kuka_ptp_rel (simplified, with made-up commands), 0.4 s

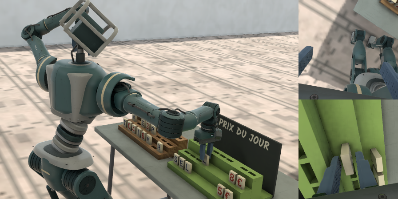R joints 103 105 -108 113 -95 86 -63, 289 -501 107, -1 1 -100, -95 31 1, 25. L joints 156 63 -107 116 136 -115 59, 268 277 434, 1 0 -100, 0 -100 0, 110. Torso joints 384. Base. Camera -1053 -1325 846, 72 62 -31, 66 -75 4

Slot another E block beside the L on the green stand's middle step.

R: PTP_REL {A1 0.41, A2 0.04, A3 1.62, A4 0.19, A5 0.69, A6 1.90, A7 0.05}
